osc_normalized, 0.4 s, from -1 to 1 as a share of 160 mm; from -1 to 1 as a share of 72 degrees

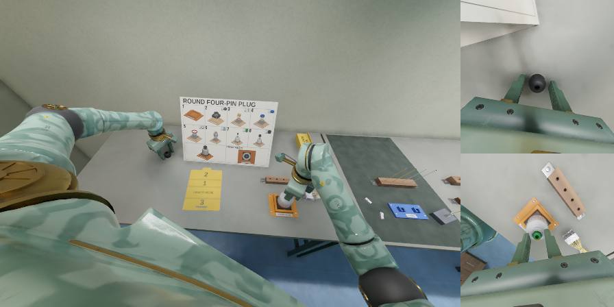R 432 -38 102, 0 1 -100, 99 -11 0, 28. L 402 556 15, -1 0 -100, -100 7 1, 48. Base. Head 28 50. Camera 117 37 621, 56 30 -77, 47 -88 0

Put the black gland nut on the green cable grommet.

[0.058, -0.149, 0.145, 0.000, 0.000, 0.000, 0.48, 0.002, 0.004, 0.001, 0.000, 0.000, 0.000, 1.00, 0.000, 0.000, 0.000, 0.000, 0.000]
